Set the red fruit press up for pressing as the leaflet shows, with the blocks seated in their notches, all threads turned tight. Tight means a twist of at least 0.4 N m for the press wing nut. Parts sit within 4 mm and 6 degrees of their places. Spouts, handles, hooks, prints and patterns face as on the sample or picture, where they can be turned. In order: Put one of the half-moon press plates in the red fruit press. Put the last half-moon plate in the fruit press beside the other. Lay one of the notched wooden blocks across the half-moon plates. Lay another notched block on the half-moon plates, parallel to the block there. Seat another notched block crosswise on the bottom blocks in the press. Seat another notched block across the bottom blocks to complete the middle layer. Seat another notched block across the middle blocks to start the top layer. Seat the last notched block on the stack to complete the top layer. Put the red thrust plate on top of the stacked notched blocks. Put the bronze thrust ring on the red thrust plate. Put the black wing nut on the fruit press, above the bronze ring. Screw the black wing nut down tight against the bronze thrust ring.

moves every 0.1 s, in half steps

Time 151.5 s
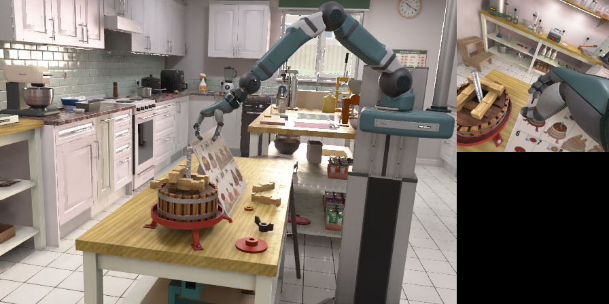C512 R487564598487593466404497529034t515522624i521572625m504571625e586460619

R566472590504510496500
R564470588504510498500
R564476588504510498500
R562484588504512496500
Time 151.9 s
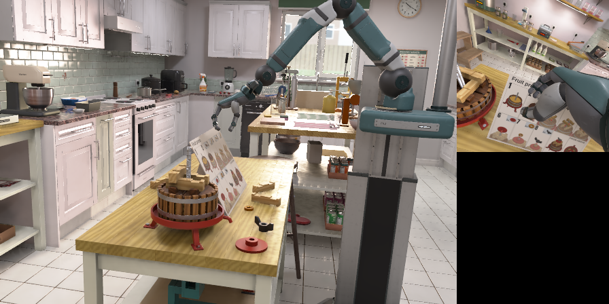C512 R501558616486594469407498536034t515522624i521572625m504571625e596448627

R560500586504512496500
R558516582504512496500
R556534580504512496500
R552550578502514498500
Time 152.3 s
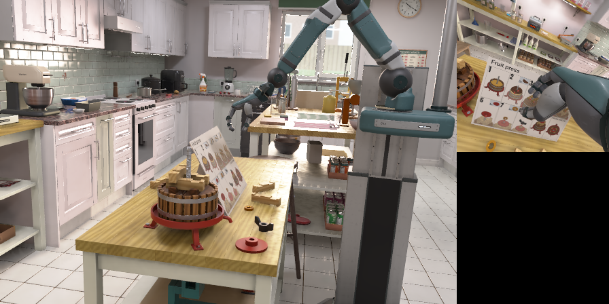C512 R513563633485595473410499545034t515522624i521572625m504571625e602444633

R552564574502514498500
R552570572502512498500
R552572572504512498500
R552572574502514498500
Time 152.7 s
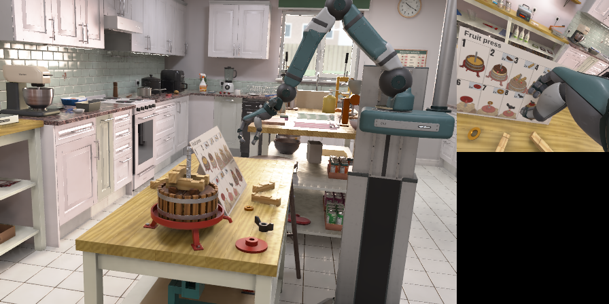C512 R524577648484596476415499553034t515522624i521572625m504571625e597448640

R552572574502516498500
R552574574502516496500
R552572574502516496500
R554572574504516498500
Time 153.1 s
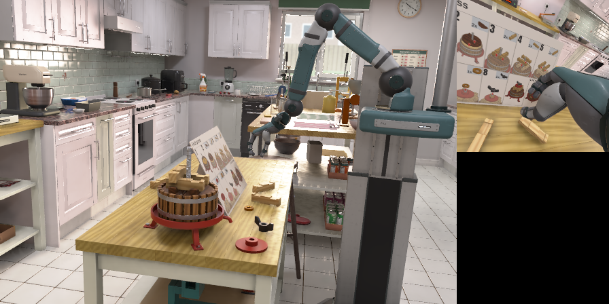C512 R535593663483596479422500563034t515522624i521572625m504571625e591457650

R554570572504516498500
R552568570502516498500
R544562564502516498500
R538552554502512498500
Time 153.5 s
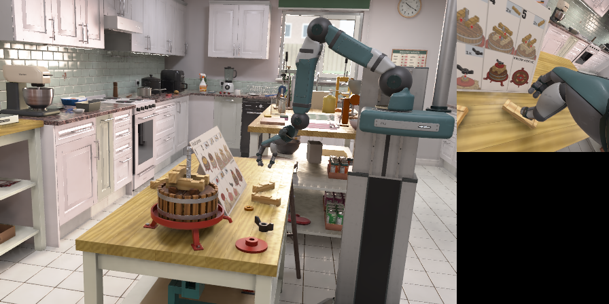C512 R545607676482597482430500571034t515522624i521572625m504571625e587468661

R530538542502510498500
R522526530
R514516518500504500500
R506506508500502500500
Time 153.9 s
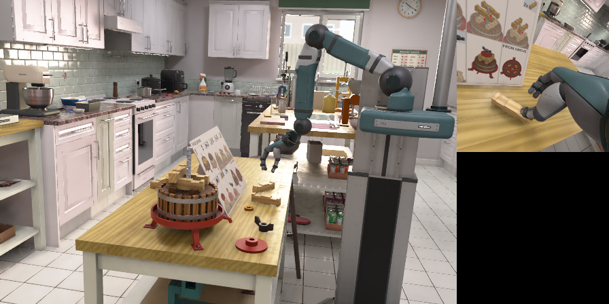C512 R548612681482597483433500574034t515522624i521572625m504571625e586474667

hold
hold
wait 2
R500514500t500495500i500505500m500505500
R500530500
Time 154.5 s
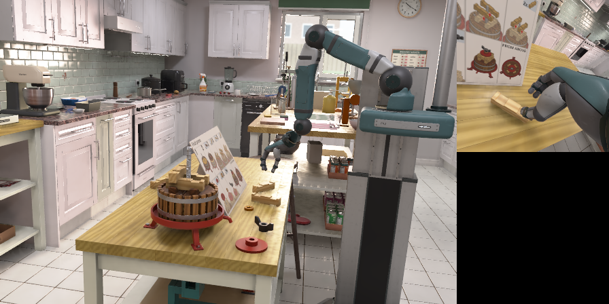C512 R549613681482597483433500574036t515521624i521573625m504572625e586475668

R498550500i500504500
R500562498
R500558498
R500544500
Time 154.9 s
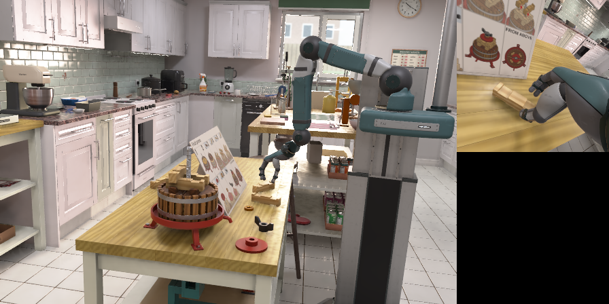C512 R548624681482597483433500574044t515517624i521576625m504576625e582486670

R500528500
R502514500
hold
R500500502
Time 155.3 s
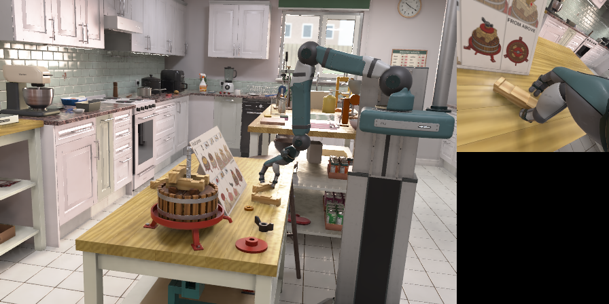C512 R548628681482597483433500574044t515517624i521576625m504576625e581490670

hold
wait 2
Rt500512500i500488500m500488500
hold
Rt500511500i500487500m500488500
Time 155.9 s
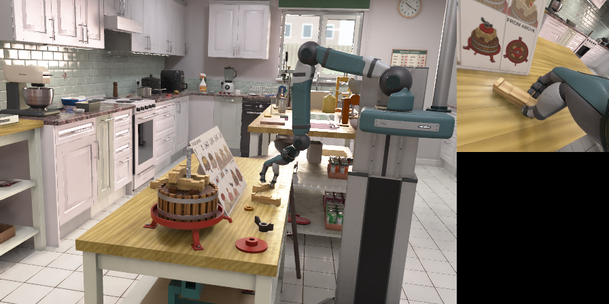C512 R548628681482597483433500574024t515527624i521566626m504566626e581490670

Rt500503500i500494500
Rt500498500i500499500m500499500
Rt502514496i499492497m500496498
Rt503529489i499483493m500491496
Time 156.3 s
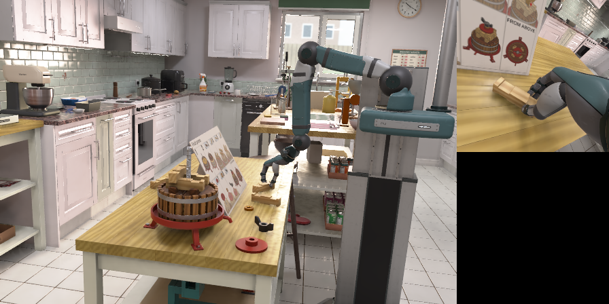C512 R548628681482597483433500574020t515528624i521563625m504563625e581490670

Rt505538482i499476489m501488494
Rt504536483m501488494
Rt505537483i499475489m501486494
Rt504535484
